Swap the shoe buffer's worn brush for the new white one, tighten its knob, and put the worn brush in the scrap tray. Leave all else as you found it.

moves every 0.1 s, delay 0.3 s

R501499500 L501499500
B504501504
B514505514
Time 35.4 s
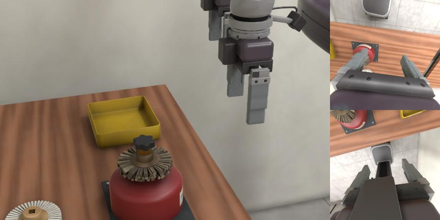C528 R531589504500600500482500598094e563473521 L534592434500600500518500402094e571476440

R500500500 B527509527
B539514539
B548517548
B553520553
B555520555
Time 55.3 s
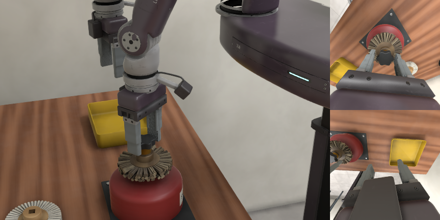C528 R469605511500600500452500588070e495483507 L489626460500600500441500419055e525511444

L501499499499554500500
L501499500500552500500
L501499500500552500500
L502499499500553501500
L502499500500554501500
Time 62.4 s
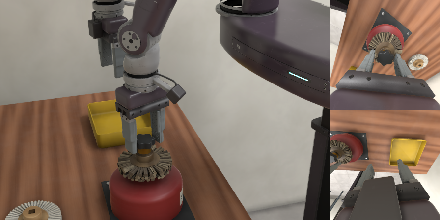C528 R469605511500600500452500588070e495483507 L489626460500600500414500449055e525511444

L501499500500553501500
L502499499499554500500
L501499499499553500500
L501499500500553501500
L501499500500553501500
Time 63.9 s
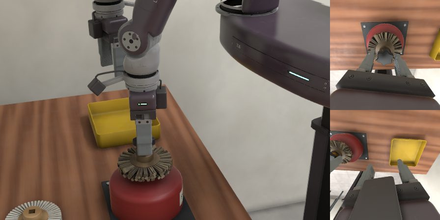C528 R469605511500600500452500588070e495483507 L489626460500600500496500600055e525511445

L502499500500476500490
L502499500500456500500
L502499500500449500500
L502499499500447500500
L502499499500447500500
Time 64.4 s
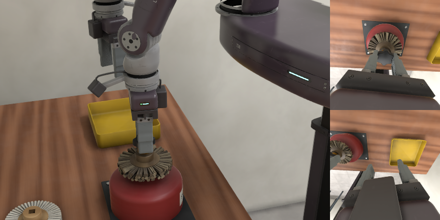C528 R469605511500600500452500588070e495483507 L489626460500600500488500599040e525511445

L502499499500447500500
L502499499500447500500
L502499499501447500500
L502499499501447500500
L503499499500447500500
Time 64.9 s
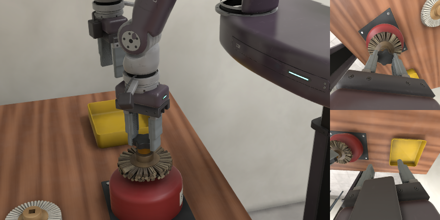C528 R469605511500600500452500588070e495483507 L489626460500600500407500536040e525511445

L503499499501447500500
L503499499501447500500
L503499499500447500500
L503499499501447500500
L503499499501446500500
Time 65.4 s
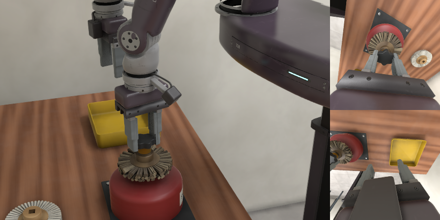C528 R469605511500600500452500588070e495483507 L488626460500600500419500441040e525511445

L503499500501447500500
L504499500501448500500
L504499500501446500500
L503499500501447500500
L503499500501447500500
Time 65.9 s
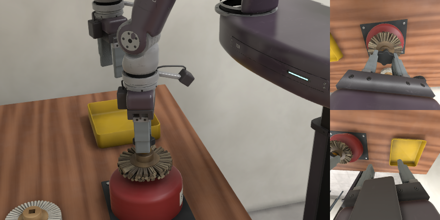C528 R469605511500600500452500588070e495483507 L488626460500600500497500400040e525511445

L503499500501448500500
L503499501501447500500
L503499501501446500500
L503499501501446500500
L503499501501447500500
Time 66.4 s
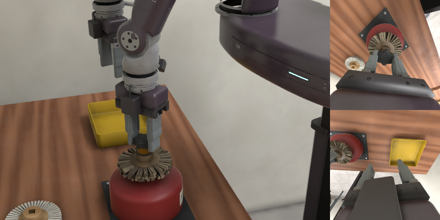C528 R469605511500600500452500588070e495483507 L488626460500600500588500452040e525511444

L502499501501452501500
L502499501501472501500
L502499501501491501500
hold
hold
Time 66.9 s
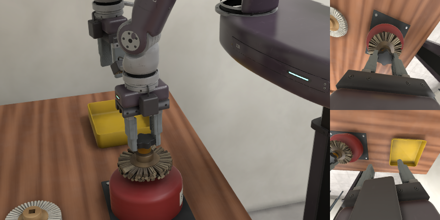C528 R469605511500600500452500588070e495483507 L489626460500600500589500547040e525511445

L502499500500500500500
hold
hold
hold
L501499500500500500500
hold
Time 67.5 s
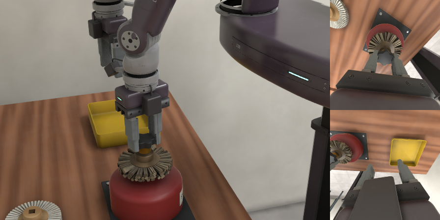C528 R469605511500600500452500588070e495483507 L489626460500600500584500554040e525511444

hold
hold
L501499500500500500515
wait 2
L502499499
L502499499500501500500
L501499500500517501500
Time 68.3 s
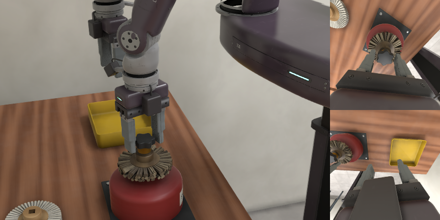C528 R469605511500600500452500588070e495483507 L489626460501600500584500555055e525511444

L501499501500538501500
L502499500500550500500
L502499500500553500500
L502499499500553500500
L502499499500553500500
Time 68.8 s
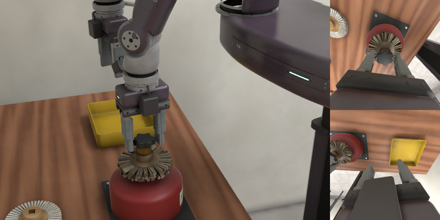C528 R469605511500600500452500588070e495483507 L489625460500600500596500529055e525511445

L501499500500553500500
L501499500500553500500
L502499499500553500500
L502499499500553500500
L501500500500553500500
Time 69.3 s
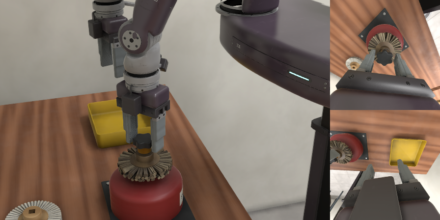C528 R469605511500600500452500588070e495483507 L489625460500600500576500435055e525510444

L501500500500553501500
L501499500500553501500
L502499499499553500500
L501499499499553500500
L501499500500552500500
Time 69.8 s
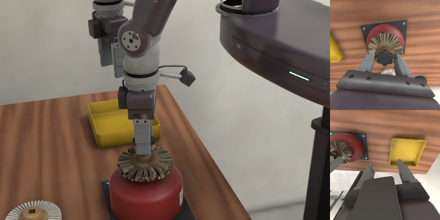C528 R469605511500600500452500588070e495483507 L489626460500600500485500401055e525511444

L501499500500553500500
L502499499500553501500
L502499499500554501500
L501499500500553500500
L501499500500553500500
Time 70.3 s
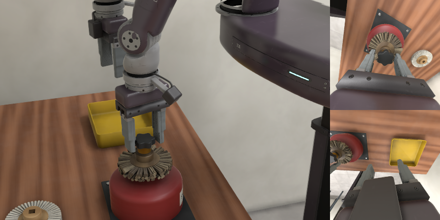C528 R469605511500600500452500588070e495483507 L489625460500600500409500459055e525511444

L501499500500553501500
L501499499500553501500
L502499499499553500500
L501499500499553500500
L501499500500553501500
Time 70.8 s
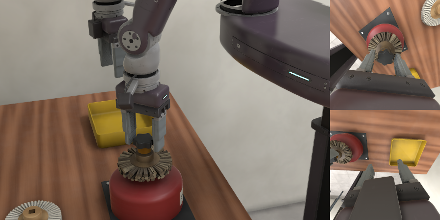C528 R469605511500600500452500588070e495483507 L489625460500600500417500555055e525511444

L501499500501537501500
L501499499500515500500
L502499499500503500500
hold
hold
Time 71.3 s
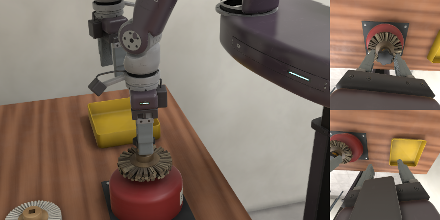C528 R469605511500600500452500588070e495483507 L489625460500600500489500599055e525511444

L501499500500499500460
L501499500500500500460
L501499500500500500460
L501499500500500500490
L501499500500499500490
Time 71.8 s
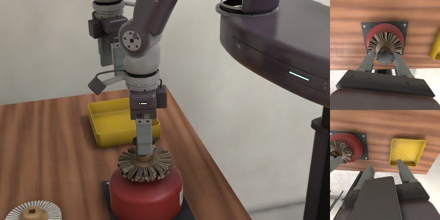C528 R469605511500600500452500588070e495483507 L489625460500600500496500600049e525511444

L501499500500484500490
L501499500500463500500
L501499500500450500500
L501499499500447500500
L501499499500447500500
L502499499500446500500
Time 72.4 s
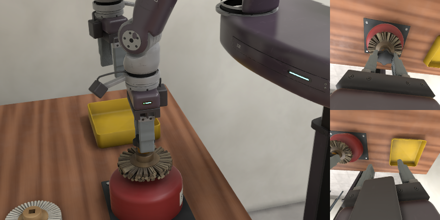C528 R469605511500600500452500588070e495483507 L489625460500600500469500595040e525511444

L502499499501447500500
L502499499501447500500
L502499499501447500500
L503499499501447500500
L503499499501447500500
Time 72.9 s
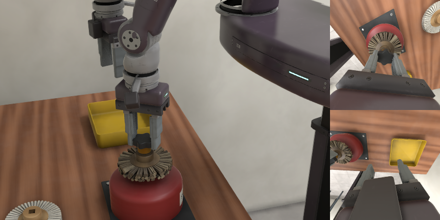C528 R469605511500600500452500588070e495483507 L489625460500600500403500525040e525511444

L503499499501448500500
L503498499501447500500
L503498499501447500500
L504498499501446500500
L504498499501447500500
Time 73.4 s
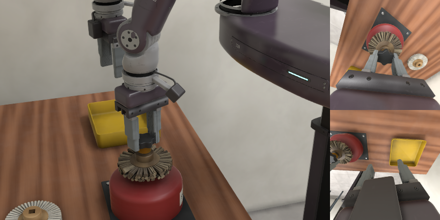C528 R469605511500600500452500588070e495483507 L488625460500600500427500432040e525511444

L504498500501447500500
L504498500501447500500
L504498500501447500500
L504498500501447500500
L504498501501447500500
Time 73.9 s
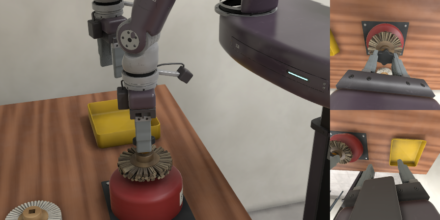C528 R469605511500600500452500588070e495483507 L488625460500600500519500402040e525511444

L504498501501447500500
L503498501501447500500
L503498501501447500500
L503498501501446500500
L503498501501448501500
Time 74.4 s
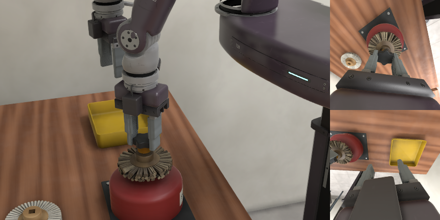C528 R469605511500600500452500588070e495483507 L488625460500600500589500454040e526511444

L502498501500463500500
L502499501500485500500
hold
L502499501501500500500
hold
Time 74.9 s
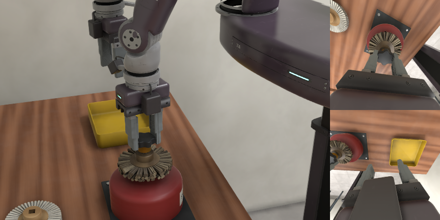C528 R469605511500600500452500588070e495483507 L489625460500600500586500551040e526510444

hold
L502493501
L502487500
L502481498
R502499497 L503477494
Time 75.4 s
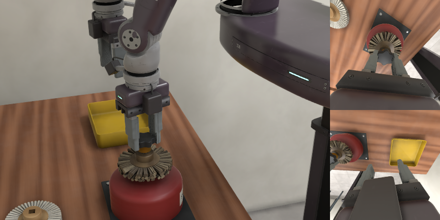C528 R469605511500600500452500588070e495483507 L489625460500600500584500554040e526510444

R507503484 L507480482
R513508470 L510486469
R518512459 L512492458
R521514453 L513495453
R521514451 L514498452
